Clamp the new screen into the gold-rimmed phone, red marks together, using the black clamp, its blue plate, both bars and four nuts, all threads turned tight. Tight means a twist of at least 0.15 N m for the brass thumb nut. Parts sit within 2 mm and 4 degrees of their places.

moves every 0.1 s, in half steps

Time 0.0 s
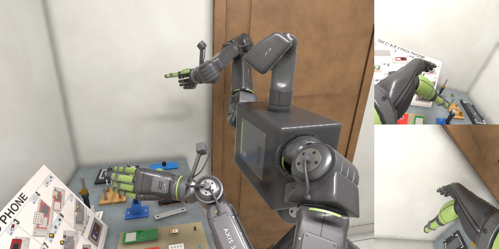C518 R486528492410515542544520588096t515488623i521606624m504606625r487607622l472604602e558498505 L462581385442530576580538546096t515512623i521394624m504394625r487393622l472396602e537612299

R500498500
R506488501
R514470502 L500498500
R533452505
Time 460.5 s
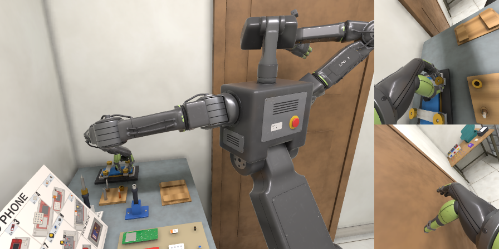C518 R628500530510515598597520487096t515488623i521606624m504606625r487607622l472604602e668491466 L423631479500600501415500448017t518469624i524435626m506438624r490460561l479461556e439560412

L502498501500540500500t498481493i498514495m500506497r500500497l500500498
L502498501500522500500t496478492i498516495m500507497l500500498
Lt495478491i498517494r500499498l500499498
Lt494478491
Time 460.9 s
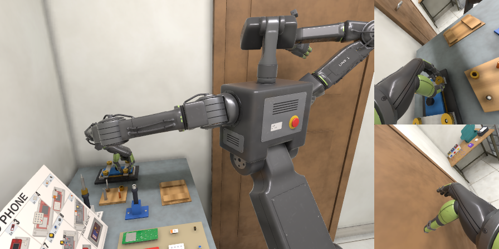C518 R628500531510515598597519487096t515488623i521606624m504606625r487607622l472604602e668491466 L423631479500600501405501470016t521469624i523435626m505440624r490460558l479461553e439561417

Lr500499499l500499499
hold
Lt493478492r499499499l500499499
L503496499499506502500
L502496501499526502500t492478492r499499499l500499499
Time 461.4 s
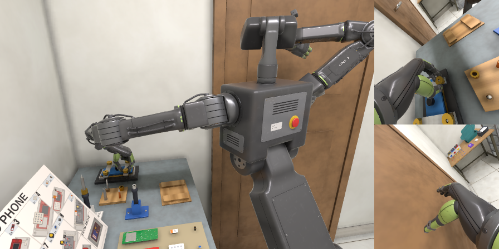C518 R628500531510515598597519487096t515488623i521606624m504606625r487607622l472604602e668491465 L423631480500600501404500471015t515468623i523435626m505440624r490458557l478459551e439561418

L503498499498542499500
L503498499498532499500t501479492m500504498r500499499
Lt507481494i498520494m500504499
Lt511485495i498516495m500504499
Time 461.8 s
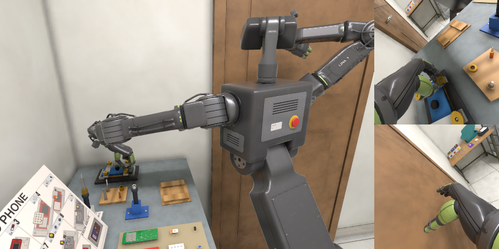C518 R629500531510515598597519487096t515488623i521606624m504606625r487607622l472604602e668491465 L424631481500600501400500491004t507460621i524436626m506446622r490457556l478458551e439562424

L498496490t510486496i498516495
Lt510490497i498513496m500501500
Lt509494499i499511497m500498501
Lt507497500i499508498m500498501
Lt502498500i499503499m500499500
Lt500500499i500499500
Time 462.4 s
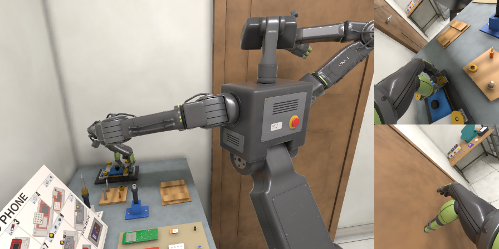C518 R628500531510515598597519487096t515488623i521606624m504606625r487607622l472604602e668491466 L424631481500600501400500491006t507462622i524435626m506445623r490457556l478458551e439562424

Lt500502500i500497500m500498500
Lt501505500i500496500m500496500
Lt506512502i499494499m500489501r500500503l500501504
Lt509514502i500496499m501486502r500501503l500501503
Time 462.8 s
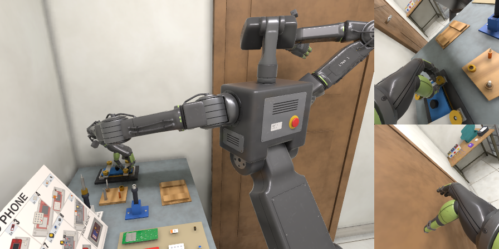C518 R628500531510515598597519487096t515488623i521606624m504606625r487607622l472604602e668491466 L423631480500600501400500491018t508467622i524430626m505439623r490457556l478459552e439562423

Lt507509502i500500499m501487502r500502506l501502505
L503498499t503503501i500502500m501494502r500501503l500500503
Li500502500m500501501l500499503
Lr500500502l500500502
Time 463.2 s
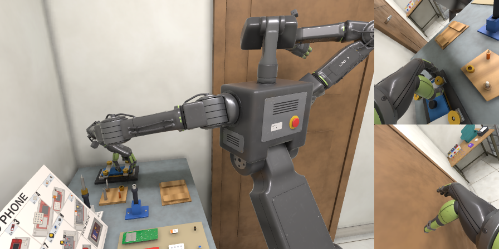C518 R628500531510515598597519487096t515488623i521606624m504606625r487607622l472604602e668491466 L423631479500600500400500491032t514476624i524430626m506428625r490459561l478459556e439562423

Lt501500500i500501500
Lr500500502
L502498501500498500500r500501503l501501502
L502498501500486500500t500495499i500503499m500503499l501501501
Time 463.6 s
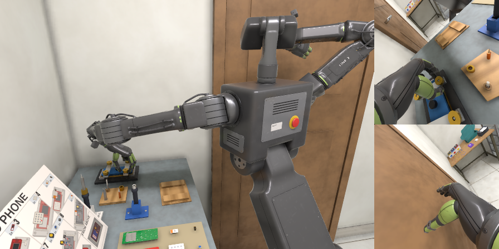C518 R628500531510515598597519487096t515488623i521606624m504606625r487607622l472604602e668491465 L423631479500600500400500491030t515476624i524431625m506430625r490459564l478460558e439562423

L503498499502472501500t500501500i500501500m500501500l501501501
L501498498502454501500t500496499i500503499m500502499
L503498499500444500500t501491498i499505499m500504499r500500497l500500498
L503498499500448500500t501488498i499506499m500505499l501500497
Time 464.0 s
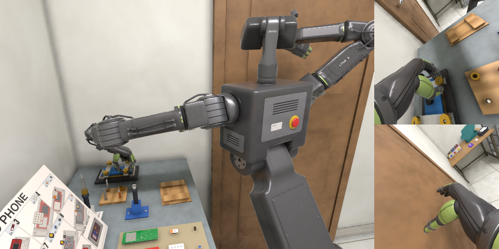C518 R628500531510515598597519487096t515488623i521606624m504606625r487607622l472604602e668491466 L423631479500600501408500461022t515471623i524434625m506433624r490460565l479461559e439561414

L503498499500462500500t501490498i499505499m500505499r500500497
L504498502500478500500t503483494i499509497m500507497r500500497l501499497
L504498502502488501500t504481493i499510497m500507497
Lt505479493i499512497m499509497r500500497l500500498
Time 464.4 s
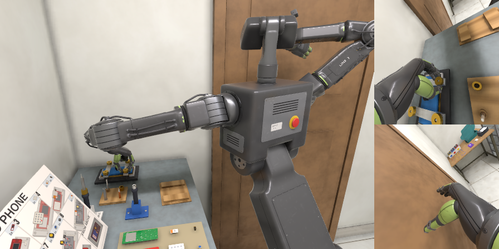C518 R628500531510515598597519487096t515488623i521606624m504606625r487607622l472604602e668491466 L423631479499600501418500443017t513469623i524435624m506437623r490460561l479460555e439560409

L504496502500502500500t506479493i498512497r500499497l500500498
L504496502500514500500l500500498
L504498502500530500500m500507497r500499498l500499498
L504498502500548500500t507478492r500499498e493506552
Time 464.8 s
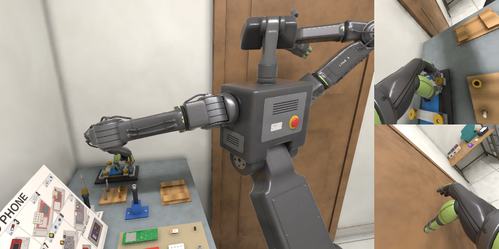C518 R628500531510515598597519487096t515488623i521606624m504606625r487607622l472604602e668491466 L424631479499600501414500449017t513469623i524436625m505439624r490460558l479460553e439561411

L504498502500560500500
L504498502500556500500m500504498r499499499l500499499
L503498499498542499500
L504498497497524501500t499478492i499513495r500498499l500499499
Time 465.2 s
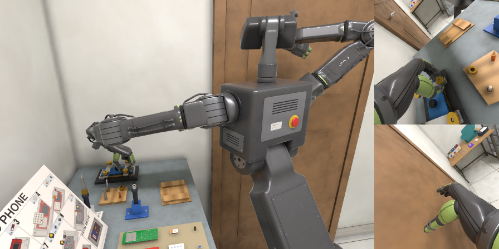C518 R628500531510515598597519487096t515488623i521606624m504606625r487607622l472604602e668491466 L423631480500600502401501484016t519469623i523435625m505441623r490458556l478459551e439562422

hold
Lt497479493i499515496m501501500
L504496495500502500500
hold
L504498495t496479492
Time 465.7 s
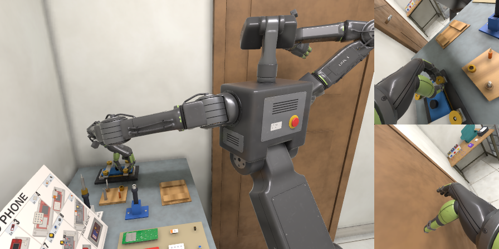C518 R628500531510515598597519487096t515488623i521606624m504606625r487607622l472604602e668491466 L423631480500600501400500491016t519469624i524434626m506441623r490457556l478458551e439562423

L504498495498506499500
L504498495498524499500
L504498495500542500500
L504498495499532502500
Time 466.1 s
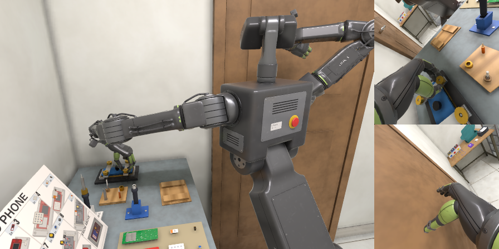C518 R628500531510515598597519487096t515488623i521606624m504606625r487607622l472604602e668491466 L424631480501600502400500509014t513467623i524434626m506442623r490457556l478458551e439563427

L503498495497514501500t502478492i497518494m500504499
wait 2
Li497518494m500502500
hold
L501498494499498502500t503483495i498514496m500501500
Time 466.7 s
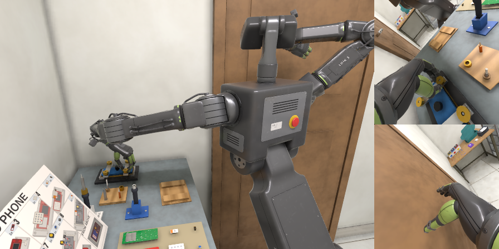C518 R628500531510515598597519487096t515488623i521606624m504606625r487607622l472604602e668491466 L424631480501600501401501512013t513467623i524435626m506443623r490457556l478458551e439563428

L501498494499488502500t501494499i500505499
L502498492500472500500t500501500i500499500m500499500
L502500492500454500500t500503500i500497500m500497500
L501500494500444500500t501504500i500495500m500495500e499490446
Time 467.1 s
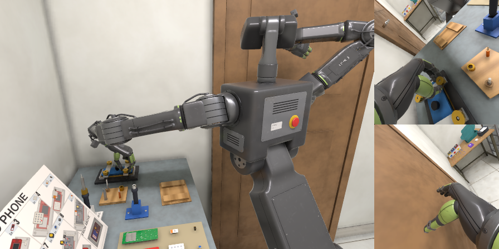C518 R628500531510515598597519487096t515488623i521606624m504606625r487607622l472604602e668491466 L424631480500600501400500491018t512470624i524433626m506442624r490457556l478458551e439563423

L501498494500448500500i500497500m500496500
L500498496500462500500t503500501i499507500m501497502r500503510l501503509
L501498498500476500500t502500501i499507500m501497502
L502498501500488500500i500508499
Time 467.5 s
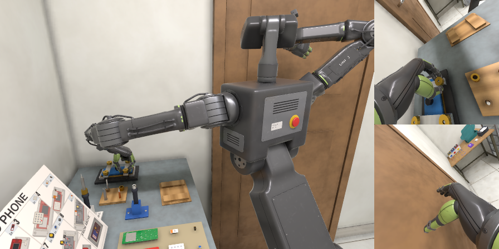C518 R628500530510515598597519487096t515488623i521606624m504606625r487607622l472604602e668490466 L424631479500600501407500463022t515473624i524435626m506436625r490460564l479461558e439561415

Lt501490498i499505498m500504499l500499501
L500498500500502500500t502482495i499508497m499508497r500500497l501500498
L500498500500518500500l501500497
L502498501500540500500i499510497r500500497l501500497
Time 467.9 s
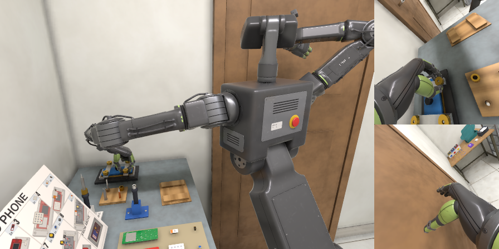C518 R628500531510515598597519487096t515488623i521606624m504606625r487607622l472604602e668490466 L424631479500600501406501466018t515470624i524436626m506438625r490460563l479461557e439562416

L502498501499564502500t502483495i498512497m500507498r500500497l501500497
L502496501499580502500t501480494i498513496m500508497r500500497e501506573
L502496501500572500500t499478492i497515495m500509496r500500497l500500498
L502498501498554499500t497475490i497516494m500509495r500499497l500500498
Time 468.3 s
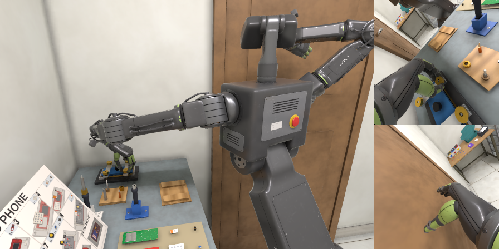C518 R628500531510515598597519487096t515488623i521606624m504606625r487607622l472604602e668490466 L424631479501600502401500516016t520469624i524435626m505440624r491460560l480461554e439563429

L502498501497530501500t495474490i497518494m501509496l500499498
L501496498t493475490
Lt492474489i498519493r499499499l500499499
L500498496500500500500t494475490m500507496r499499499
